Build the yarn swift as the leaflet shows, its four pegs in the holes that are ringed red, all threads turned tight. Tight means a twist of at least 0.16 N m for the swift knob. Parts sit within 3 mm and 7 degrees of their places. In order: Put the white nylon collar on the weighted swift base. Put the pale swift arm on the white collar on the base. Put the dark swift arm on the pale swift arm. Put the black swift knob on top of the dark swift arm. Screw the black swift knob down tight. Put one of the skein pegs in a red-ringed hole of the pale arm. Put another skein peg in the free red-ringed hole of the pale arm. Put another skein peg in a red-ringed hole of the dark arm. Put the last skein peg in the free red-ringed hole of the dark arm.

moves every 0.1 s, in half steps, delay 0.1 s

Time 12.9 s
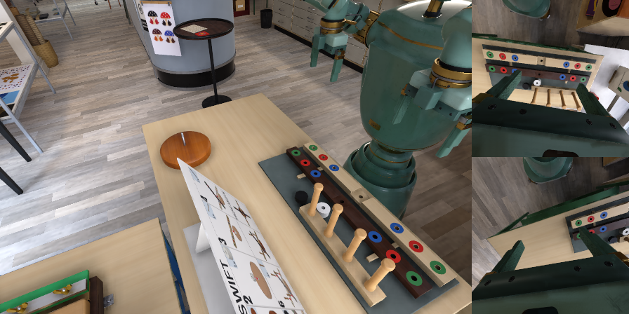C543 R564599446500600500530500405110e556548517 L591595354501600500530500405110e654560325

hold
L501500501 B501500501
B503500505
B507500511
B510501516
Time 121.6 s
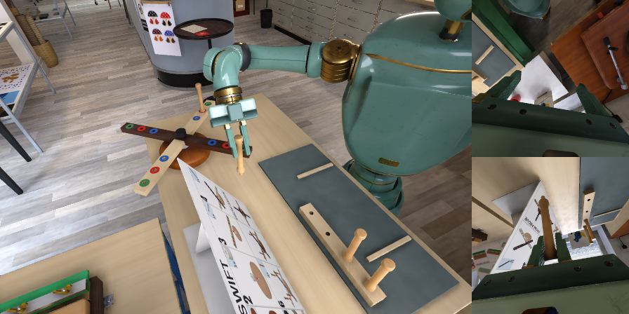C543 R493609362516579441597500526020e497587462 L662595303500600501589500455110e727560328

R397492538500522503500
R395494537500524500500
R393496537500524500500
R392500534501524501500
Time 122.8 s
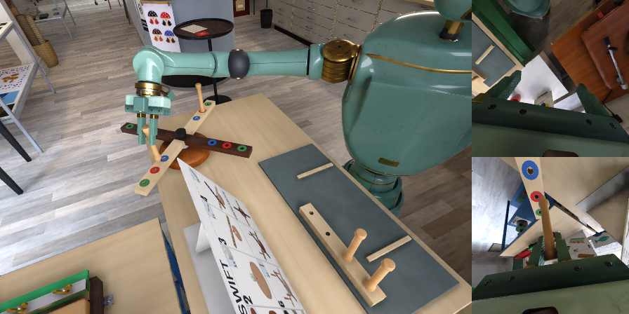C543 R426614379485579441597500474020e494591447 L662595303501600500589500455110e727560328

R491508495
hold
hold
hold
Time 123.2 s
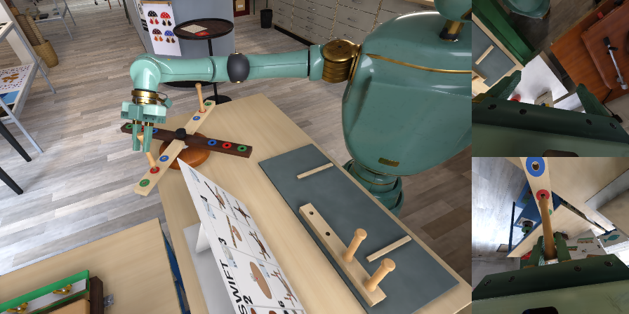C543 R424616378482580442596500471020e494591446 L662595303501600501589500455110e727560328

hold
hold
R501498499
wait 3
R500502500496500502500
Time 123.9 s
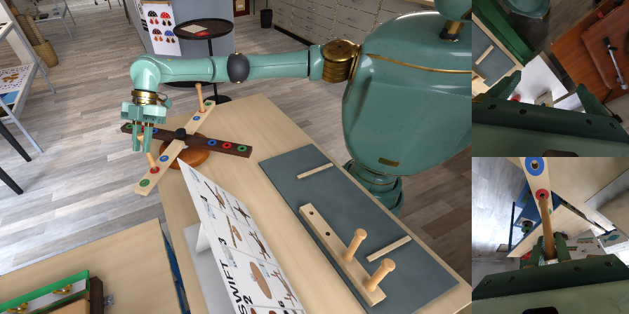C543 R424616378482580442596500471020e494591446 L662595303501600501589500455110e727560328

R499504501489500503500e501500523
R499504501489500503500
R500504503
R500508500
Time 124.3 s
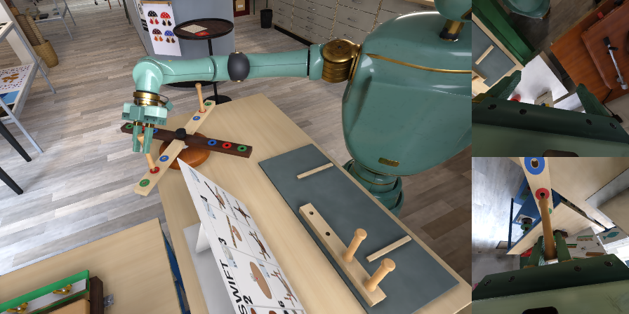C543 R424617378481576438596501471020e494591450 L662595303501600501589500455110e727560328

R500510500
R500508500
R501508501
R501510501
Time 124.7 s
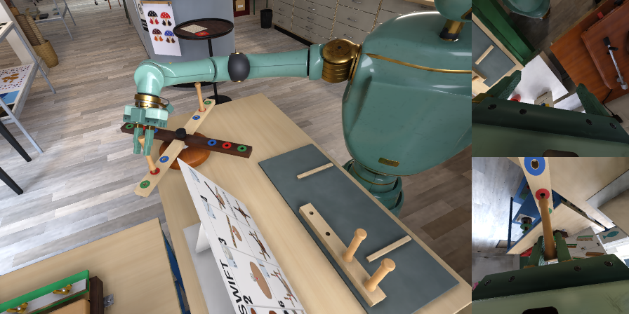C543 R424619378481576438596500471020e494592450 L662595303501600501589500455110e727560328

R501510501
R500498500
R500498500
hold
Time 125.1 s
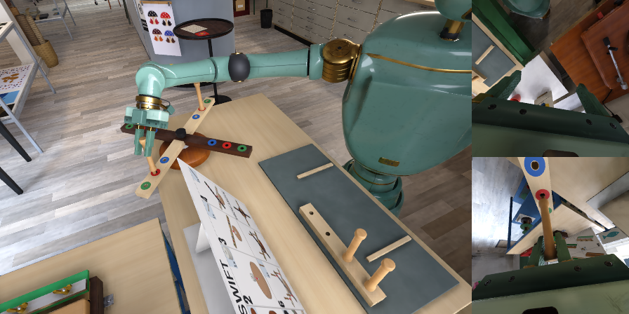C543 R424620378481576438596501471020e494592450 L662595303500600501589500455110e727560328

hold
hold
hold
R500486500
R500472500
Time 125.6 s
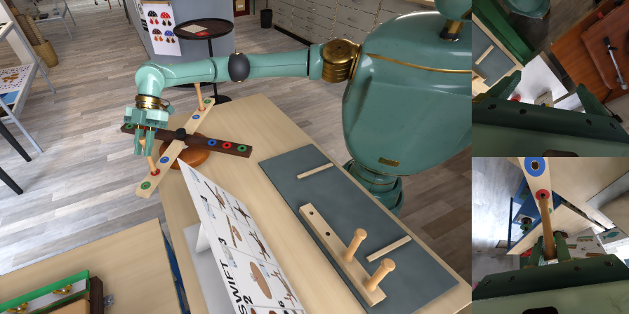C543 R424620378481576438596500471020e494592450 L662595303501600501589500455110e727560328

R501478499
R501490499
hold
hold
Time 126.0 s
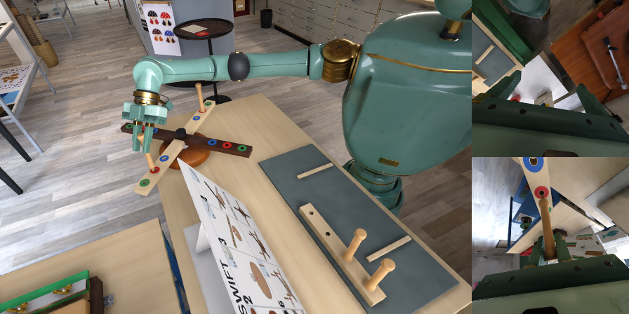C543 R424616378481576438596500471020e494591449 L662595303501600501589500455110e727560328

hold
hold
R500498503
R499498504
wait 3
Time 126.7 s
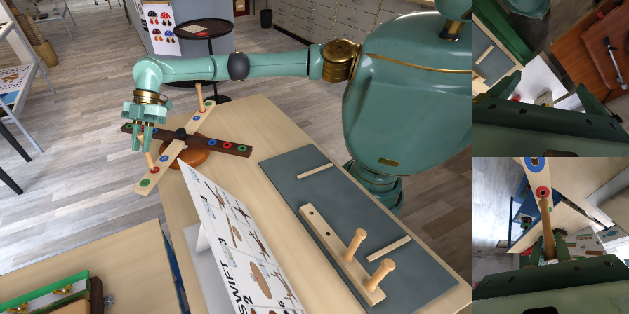C543 R424616378481576438596500471020e494591449 L662595303501600501589500455110e727560328

R501502501503500500500
R503504503507500498500
R504506501508500497500
R501510501
R500510500
